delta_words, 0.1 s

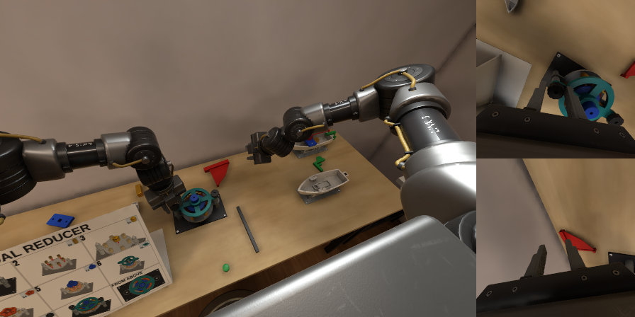R 46 558 528, -37 77 52, 12 60 -79, 37. L -225 605 312, 0 100 0, 79 0 61, 36. Base. Camera 712, 0 75 66, 100 0 0

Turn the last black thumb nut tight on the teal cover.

R right 0 L right 0 ccw 29 B500500500
